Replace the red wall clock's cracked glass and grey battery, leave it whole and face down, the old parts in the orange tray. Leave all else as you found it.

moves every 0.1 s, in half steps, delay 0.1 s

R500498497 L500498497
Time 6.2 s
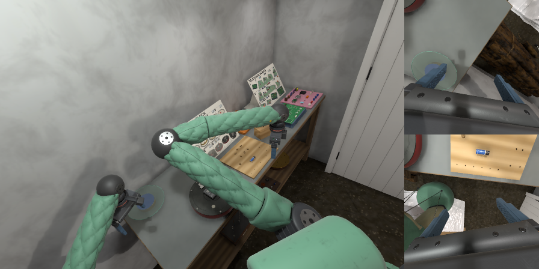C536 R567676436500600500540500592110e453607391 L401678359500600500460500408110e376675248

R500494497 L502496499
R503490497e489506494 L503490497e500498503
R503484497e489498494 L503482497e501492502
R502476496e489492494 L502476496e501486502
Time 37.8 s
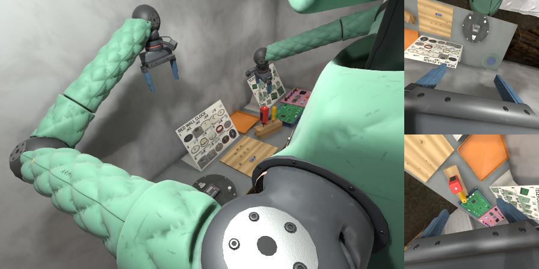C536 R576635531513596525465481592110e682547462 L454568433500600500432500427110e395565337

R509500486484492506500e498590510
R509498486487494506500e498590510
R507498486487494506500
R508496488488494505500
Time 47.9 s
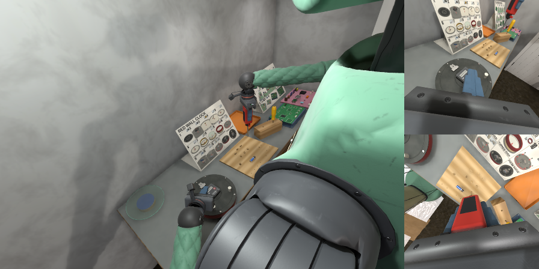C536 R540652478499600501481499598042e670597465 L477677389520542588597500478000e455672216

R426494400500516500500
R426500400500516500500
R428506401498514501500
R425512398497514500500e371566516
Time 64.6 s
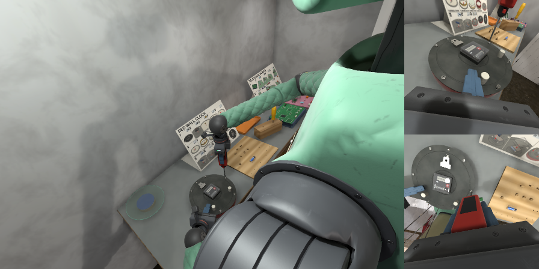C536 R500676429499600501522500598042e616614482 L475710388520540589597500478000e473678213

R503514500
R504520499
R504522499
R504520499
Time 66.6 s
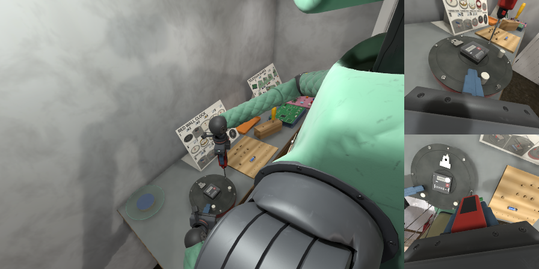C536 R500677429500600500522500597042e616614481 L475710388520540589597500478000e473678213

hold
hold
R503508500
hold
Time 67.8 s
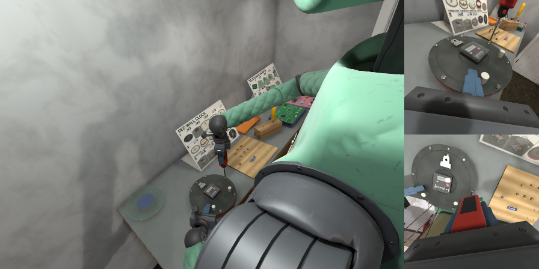C536 R500676429500600500522500597042e616614481 L475710388520540589597500478000e473678213

R501494502
R498478504
R475474517
R445482529
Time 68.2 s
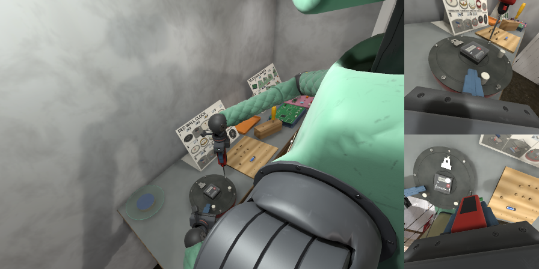C536 R498673430499600500522500598042e615613482 L475710388520540589597500478000e473678213

R418492531
R408498525
R411500511
R429502498e410516494
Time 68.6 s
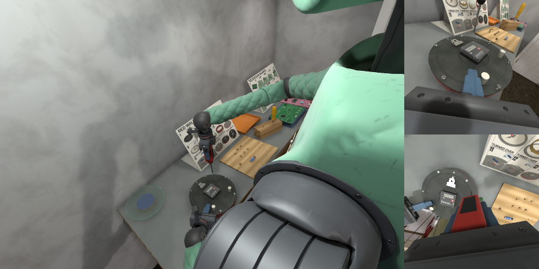C536 R481672436500600500522500597042e602615482 L475710388521540589597500478000e473678213

R456510495e432514492
R482518497e458514491
R499516498
hold
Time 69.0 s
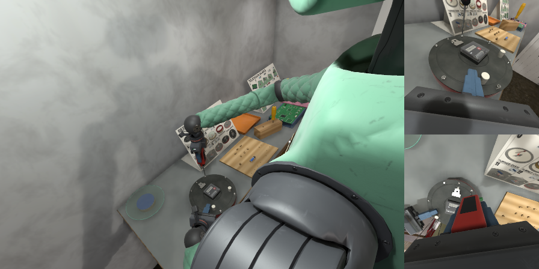C536 R472675435500600500522500598042e592618482 L475710388520540589597500478000e474678213

hold
hold
hold
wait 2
R503504500
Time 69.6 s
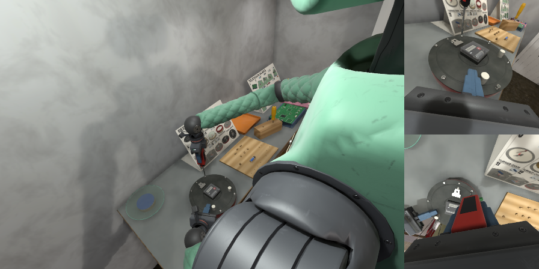C536 R472676435499600500522500598042e591618481 L475710388520540589597500478000e474678213

R501514502
R501520502
R503520500
R503518500
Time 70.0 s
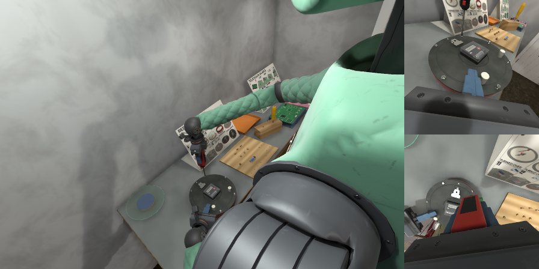C536 R472678435500600500522500597042e591619481 L475710388520540589597500478000e473678213

R504514502501500502500
R504512502
R503510503
R503510500
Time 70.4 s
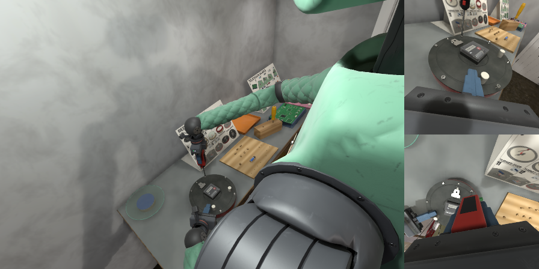C536 R472678435500600500522500597042e591619481 L475710388520540589597500478000e473678213

R503508500
hold
hold
R503508500
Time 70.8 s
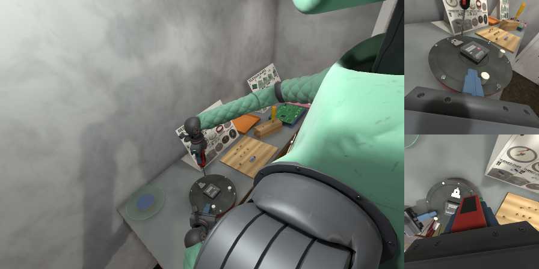C536 R472677435500600500522500597042e591619481 L475710388520540589597500478000e473678213

R503508500
hold
R504508502
hold
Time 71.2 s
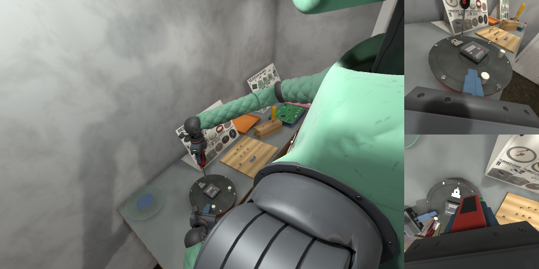C536 R472677435500600500522500597042e591619481 L475710388520540589597500478000e473678213

R503508500
R503508500
hold
hold
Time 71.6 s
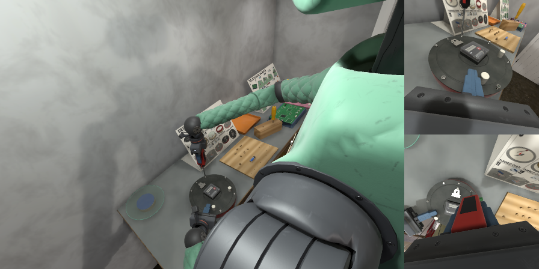C536 R472676435500600500522500597042e591619481 L475710388520540589597500478000e473678213

R504508502
hold
R503508500
hold
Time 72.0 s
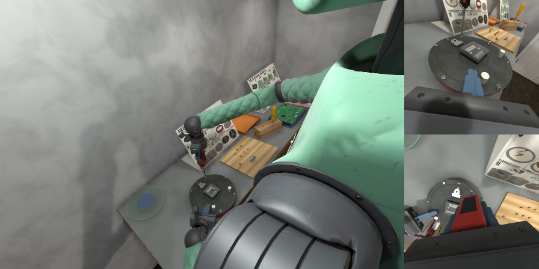C536 R472676435500600500522500597042e591619481 L475710388520540589597500478000e473678213

hold
R504508502
hold
hold
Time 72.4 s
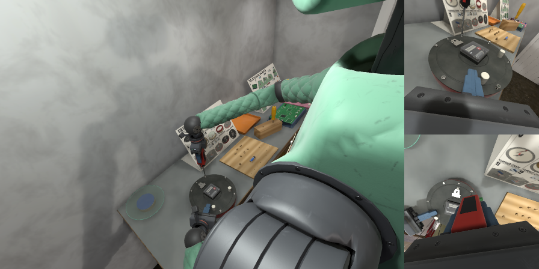C536 R472676435500600500522500597042e591619481 L475710388520540589597500478000e473678213

hold
R503508500
R503504500
R502490499
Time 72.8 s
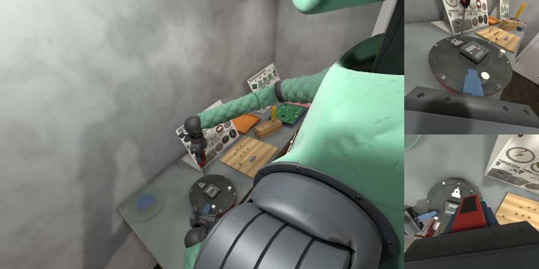C536 R472676435500600500522500597042e591619481 L475710388520540589597500478000e473678213

R495476497
R470474481
R445484461
R433494441
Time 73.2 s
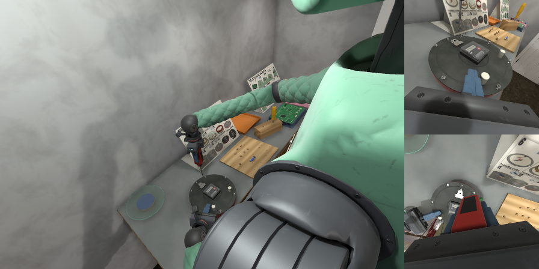C536 R467672432499600500522500597042e587618481 L475710388520540589597500478000e473678213

R436496429
R451498428e406518471
R470502438
R486512459
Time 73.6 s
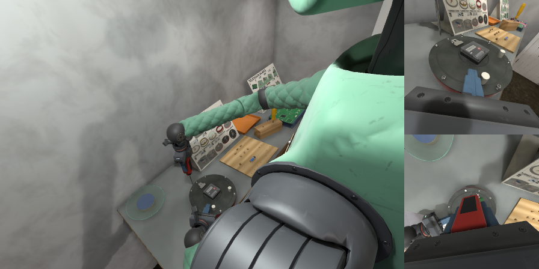C536 R453673416500600501522500597042e567624475 L475710388521540589597500478000e474678213

R497520481
R500514494
hold
hold
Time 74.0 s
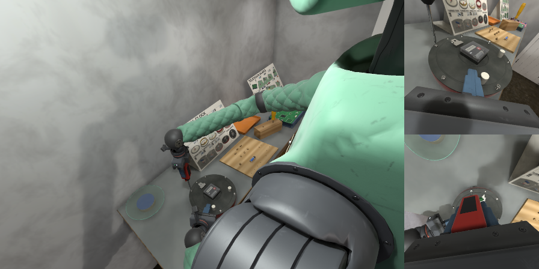C536 R452676414499600500522500597042e565626474 L475710388520540589597500478000e474678213

hold
hold
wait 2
R503504500
R506514500
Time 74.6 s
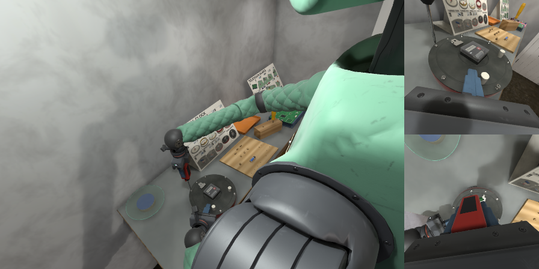C536 R452676414499600500522500597042e565626474 L475710388521540589597500478000e474678213

R506522500
R503520500
R503518500
R503516500
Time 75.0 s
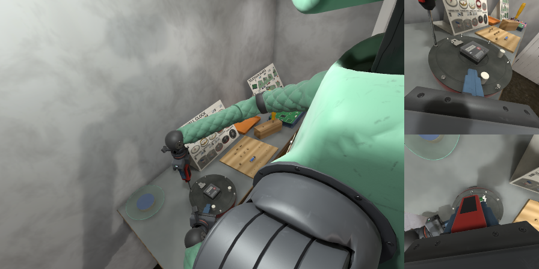C536 R452678414499600500522500597042e565627473 L476710388520540589597500478000e474678213

R504512502
R504510502
hold
R503510500
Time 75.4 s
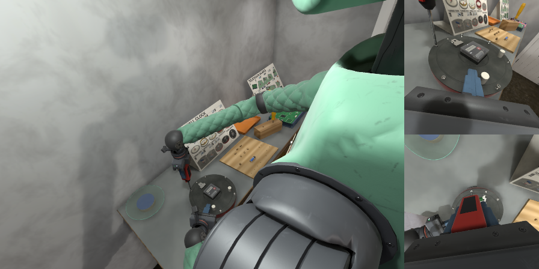C536 R452677414500600500522500597042e565627473 L475710388521540589597500478000e473678213

R503508500
hold
R506508500
hold
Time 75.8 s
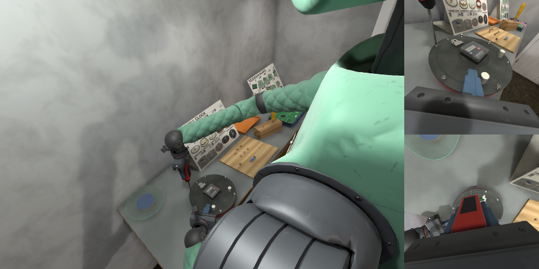C536 R452677414500600500522500597042e565627473 L475710388520540589597500478000e474678213

R504508502
R503508500
hold
hold
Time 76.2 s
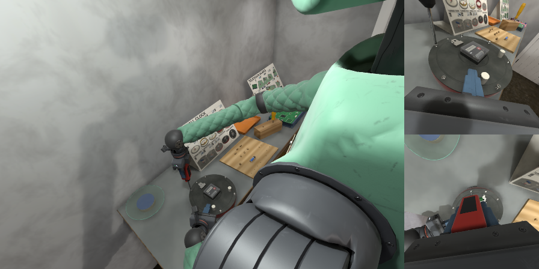C536 R452677414500600500522500597042e565626473 L475710388520540589597500478000e474678213

R504508502
hold
hold
R504508499
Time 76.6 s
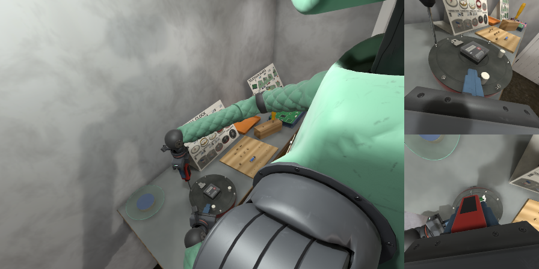C536 R452676414500600500522500597042e565626474 L475710388520540589597500478000e474678213

hold
hold
R504508502
hold
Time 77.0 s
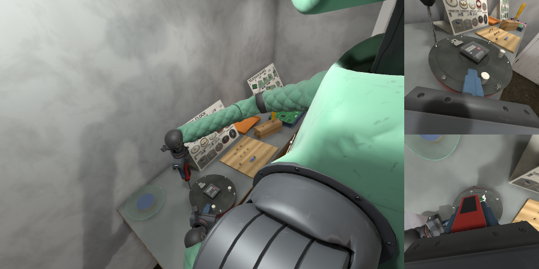C536 R452676414499600500522500597042e565626474 L475710388520540589597500478000e474678213

hold
hold
hold
R503490497
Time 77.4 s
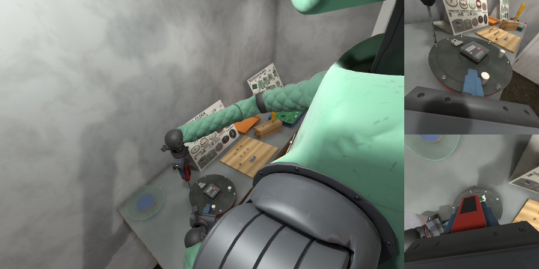C536 R452676414499600500522500597042e565626474 L475710388520540589597500478000e474678213

R502476490
R501474462
R505484432
R518492411
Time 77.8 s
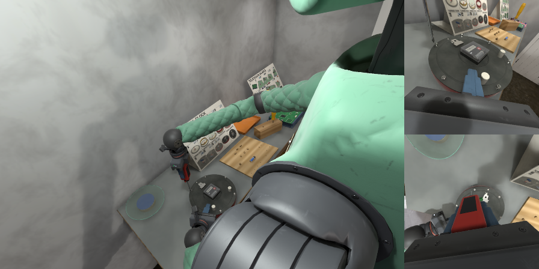C536 R452673408499600500522500597042e563626473 L475710388520540589597500478000e474678213

R529496406
R540500421
R541504441e481518482
R531514465e487514485
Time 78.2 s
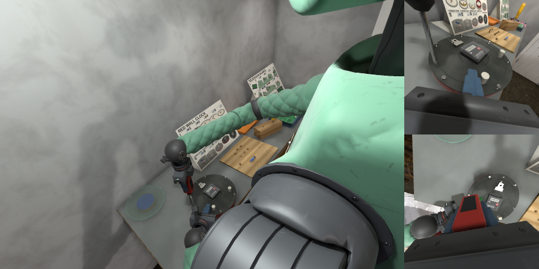C536 R459673388499600501522499597042e558632468 L475710388520540589597500478000e474678213

R517520483e488514486
R508514493e489510491
Re486504493
hold
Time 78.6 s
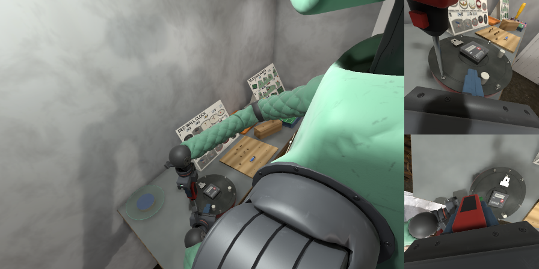C536 R461676386499600500522500597042e558634467 L475710388520540589597500478000e474678213

R503498500
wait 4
R503502500
R501510502499500498500
R501516502
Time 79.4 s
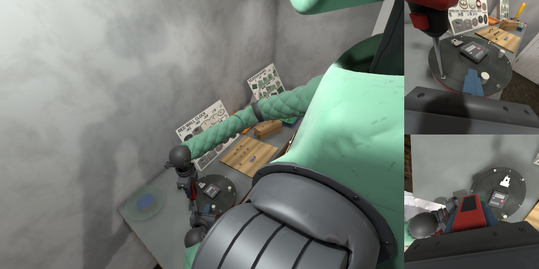C536 R460676386500600500522500597042e558635466 L475710388520540589597500478000e474678213

R503518500
hold
R504514502
R504510502
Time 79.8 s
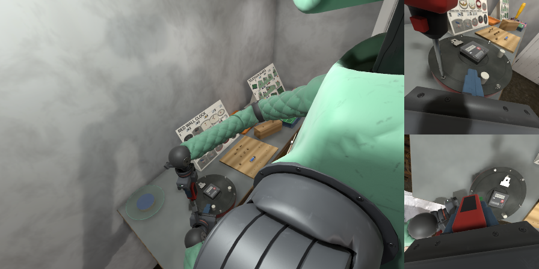C536 R460676386500600500522500597042e558635466 L475710388520540589597500478000e474678214

hold
R503510500
R503508500
hold
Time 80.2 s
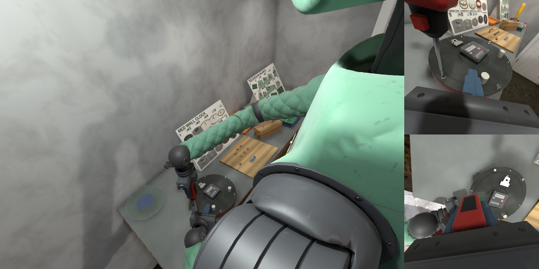C536 R460676386501600500522500597042e558635466 L475710388520540589597500478000e473678214

hold
hold
R504508502
hold
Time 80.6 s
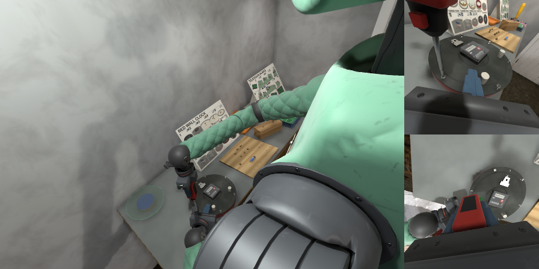C536 R460676386500600500522500597042e558634466 L475710388520540589597500478000e474678214

R503508500
hold
hold
hold
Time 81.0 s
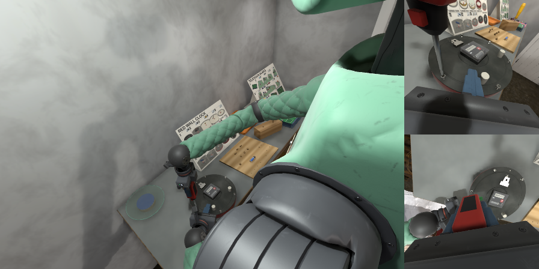C536 R460675386501600500522500597042e558634466 L475710388520540589597500478000e474678214

R504508499
hold
hold
R504508502
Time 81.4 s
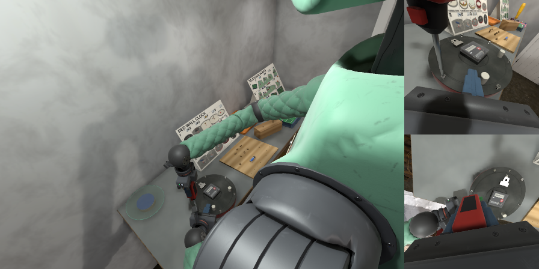C536 R460675386500600500522500597042e558634466 L475710388520540589597500478000e474678214

hold
hold
hold
hold
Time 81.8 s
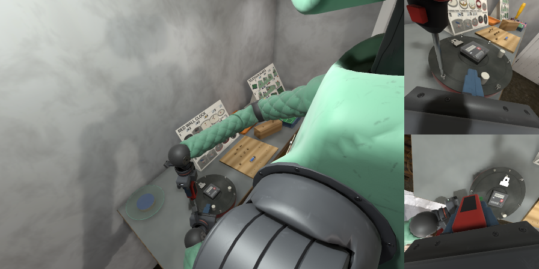C536 R460675386500600500522500597042e558634467 L475710388520540589597500478000e474678214

R503508500
hold
hold
hold
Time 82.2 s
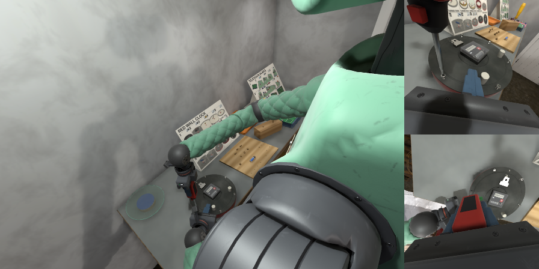C536 R460675386500600500522500597042e558634467 L475710388520540589597500478000e474678214

hold
hold
R504488499
R507466502
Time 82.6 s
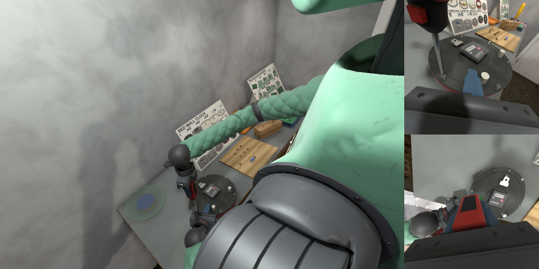C536 R460675386500600500522500597042e558634467 L475710388520540589597500478000e474678214

R519444518498498501500
R534440539500494500500
R558460566500490500500
R573484587500488500500
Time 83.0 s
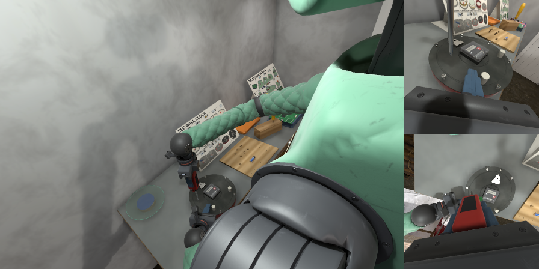C536 R467664394500600500518500598042e566628473 L475710388521540589597500478000e474678214

R584494600500488500500
R582496598500488500500e604454537
R580498598500486500500e603450533
R578496596500486500500e603452524
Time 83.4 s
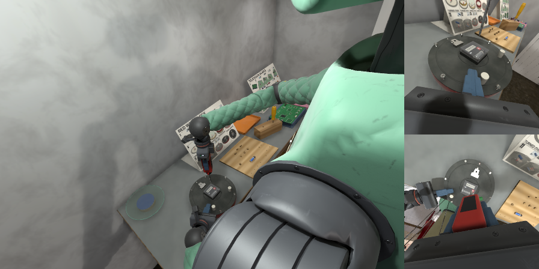C536 R485663416500600499508501600042e594617482 L476710388520540589597500478000e474678213

R580496598500488500500e605452517
R581496597500488500500e601448510
R582498598502486499500
R581498599502486499500
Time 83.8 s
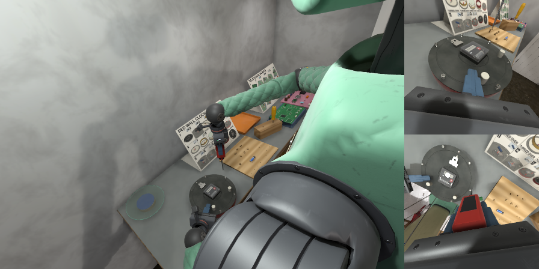C536 R501662434500600499499501600042e615608484 L475710388520540589597500478000e473678213

R580498598500488500500
R580496595500488500500
R581496597500486500500
R581498599501486502500
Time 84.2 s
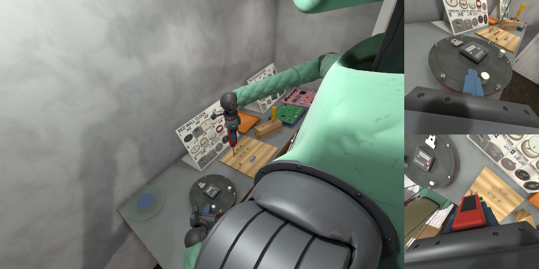C536 R518662455500600499489501599042e641595482 L475710388520540589597500478000e473678213

R582498598501488502500
R580496595502488499500
R582496601502488499500
R581498599500486500500
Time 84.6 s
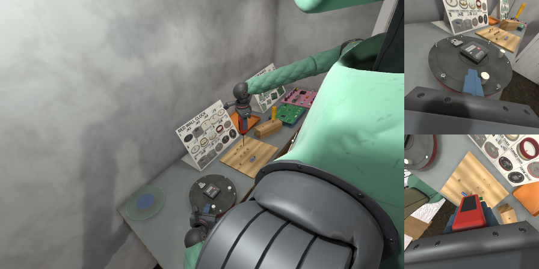C536 R536662477500600500479500598042e660583475 L475710388520540589597500478000e473678213

R582496598500486500500
R584496600500488500500
R584496600500488500500
R582498598502486499500
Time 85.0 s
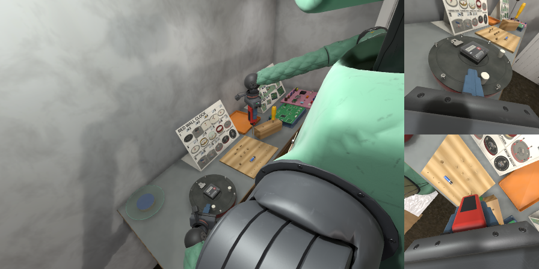C536 R554661498500600499469501595042e673572469 L475710388520540589597500478000e473678213

R580498595503486500500
R581498597501488502500
R569502583500490500500
R555512563500490500500
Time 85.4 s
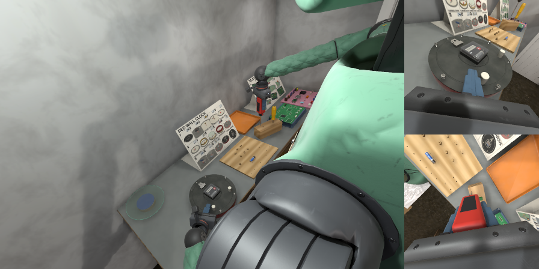C536 R573661521500600499459501591042e680565464 L475710388520540589597500478000e473678213

R531524536
R513532515
R504522502502500499500
hold
